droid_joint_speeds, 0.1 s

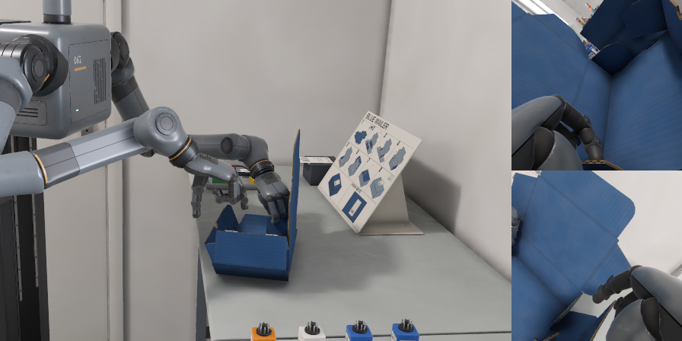R joints 3 58 -23 137 31 -62 39, 494 -178 175, 11 12 -99, 95 29 14, 58, tips 17 -4 124, 28 97 125, 6 44 75, -13 40 66. L joints 10 27 -24 104 44 -51 -37, 578 115 43, 32 -6 -95, -48 85 -22, 0, tips 13 -30 108, 24 -44 105, 6 -45 63, -14 -43 56. Torso joints 747. Base. Camera 763 -1369 600, -16 95 -27, 98 18 5

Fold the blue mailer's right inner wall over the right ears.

[-0.52, -0.30, 0.15, -0.01, -0.80, -0.20, 0.82, 0.39, 0.000, 0.000, 0.000, 0.000, 0.000, 0.000, 0.000, 0.000, 0.000, 0.000, 0.000, 0.000, 0.00, 0.00, 0.00, 0.00, 0.00, 0.00, 0.00, 1.00, 0.000, 0.000, 0.000, 0.000, 0.000, 0.000, 0.000, 0.000, 0.000, 0.000, 0.000, 0.000, 0.000, 0.000, 0.000, 0.00]
